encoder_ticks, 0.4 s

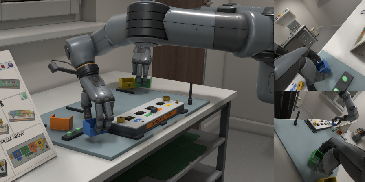R joints 78 46 -76 44 131 -89 -98, 649 -245 60, 0 1 -100, -32 95 1, 33, tips 16 21 123, 26 70 124, 6 70 124, -13 40 61. L joints 83 62 -90 91 112 -107 -157, 518 296 59, 0 0 -100, 93 -36 0, 33, tips 16 -22 123, 26 -71 125, 6 -72 124, -13 -40 63. Torso joints 516. Base. Camera -139 1297 476, 45 -85 -26, -88 -48 4
2941,2569,1180,2548,3539,1038,934,33,16,21,123,26,70,124,6,70,124,-13,40,61,2992,2756,1025,3082,3318,827,259,33,16,-22,123,26,-71,125,6,-72,124,-13,-40,63,516,0,0,2048

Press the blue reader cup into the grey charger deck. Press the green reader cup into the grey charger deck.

3000,2791,1116,2953,3598,1222,1173,18,20,52,113,25,53,120,6,55,118,-13,41,58,3046,2737,1051,3110,3431,820,420,18,20,-54,113,25,-53,120,6,-57,119,-13,-41,58,514,0,0,2048
